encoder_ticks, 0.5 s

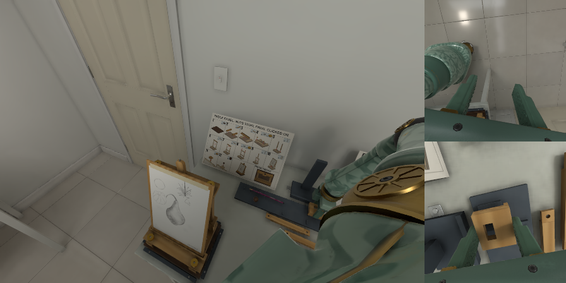R joints 32 83 -107 76 124 -18 -54, 126 -615 58, 0 0 -100, -50 86 0, 49. L joints 50 80 -49 118 122 -114 -7, 354 401 369, -1 0 -100, 98 18 -1, 54. Torso joints 472. Base. Head -35 42. Camera 98 -49 767, 61 -43 -67, -57 -82 0
2410,2990,836,2909,3457,1847,1432,49,2621,2955,1491,3390,3433,750,1973,54,472,0,0,2048,1650,2526

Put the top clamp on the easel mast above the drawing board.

2613,3153,820,3232,3010,1638,1972,39,2624,2956,1488,3390,3434,750,1973,54,472,0,0,2048,1651,2526
